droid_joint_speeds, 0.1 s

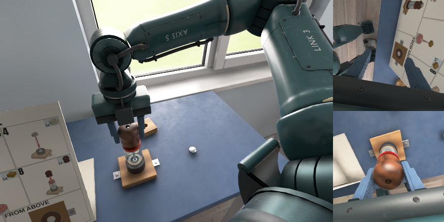R joints 120 38 -110 118 -71 79 91, 376 -127 163, 1 -1 -100, -28 -96 0, 51. L joints 130 45 -114 130 -64 78 -31, 317 150 183, -1 0 -100, 95 -30 -1, 66. Torso joints 409. Base. Head -35 40. Camera 99 -48 467, 63 -44 -64, -57 -82 0

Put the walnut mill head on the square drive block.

[0.05, -0.02, -0.03, 0.01, 0.02, -0.03, 0.61, 0.61, 0.01, 0.01, 0.00, 0.02, 0.00, 0.00, 0.01, 0.40, 0.000, 0.000, 0.000, 0.00, 0.00, 0.00]
